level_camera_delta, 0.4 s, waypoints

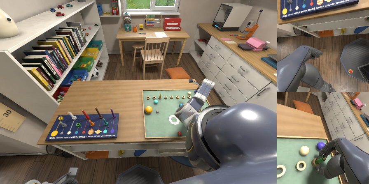R 499 672 576, 0 100 0, 61 0 79, 27, tips 14 26 125, 23 68 125, 7 68 126, -10 41 65, -21 39 60. L -262 593 -36, 31 85 -43, 50 -53 -68, 96, tips 15 12 123, 21 -106 124, 4 -106 125, -13 -107 122, -28 -104 102. Base. Head -26 48. Camera 729, 0 74 67, 100 0 0

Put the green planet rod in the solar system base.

R500499500500500500486t501509500i500493500m500492500r500500500l500500500 L500500500500500500500 B500500500 E500500
